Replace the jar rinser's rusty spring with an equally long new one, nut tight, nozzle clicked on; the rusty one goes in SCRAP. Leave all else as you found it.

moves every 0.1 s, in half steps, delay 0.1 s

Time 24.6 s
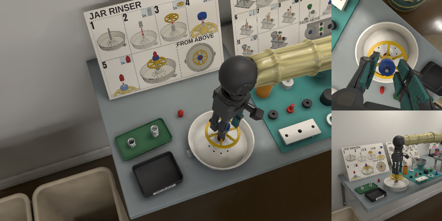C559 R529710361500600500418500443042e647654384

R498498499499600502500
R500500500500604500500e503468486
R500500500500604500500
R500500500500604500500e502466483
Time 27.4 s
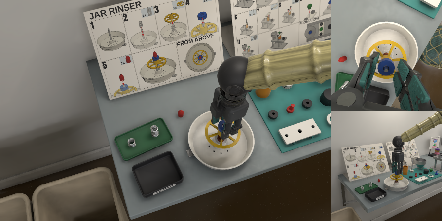C559 R529710361500600500542500409042e631597333

R500500500500498500484
R500500500500490500500
R500500500500478500500
R500500500500454500500e518518534
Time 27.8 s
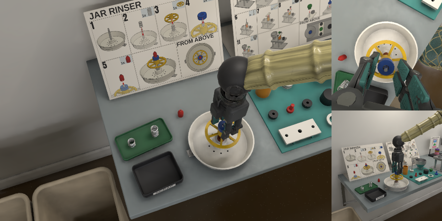C559 R529710361500600500547500412042e631597333

R500500500500432500500e527530552
R501500498498414499500
R499500497498400499500e531544566
R499500497498396499500e530550568
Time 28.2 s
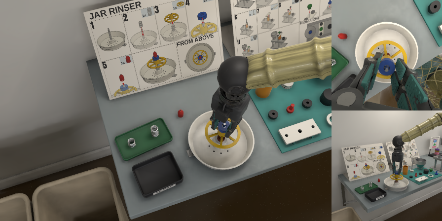C559 R528710361500600500587500450031e636603342

R499500497498394499493
R499500497498394499504e526550559
R499500497498394499500
R501500498498396499500e518552552
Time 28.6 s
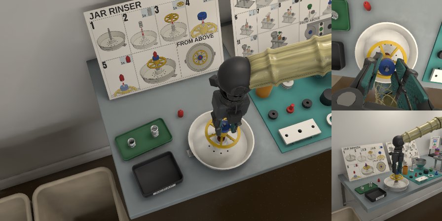C559 R528710361500600501596499529031e642613355

R499500497500396500500
R499500497498396499500e514552543
R499500497498396499500
R499500497500396500500e509548539
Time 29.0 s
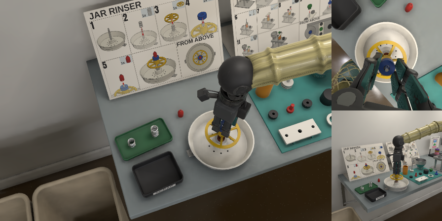C559 R528709361500600500545500589031e645624366

R499500497500396500500
R498500499498396499500e506546532
R498500499500396500500
R498500499500396500500e504544527
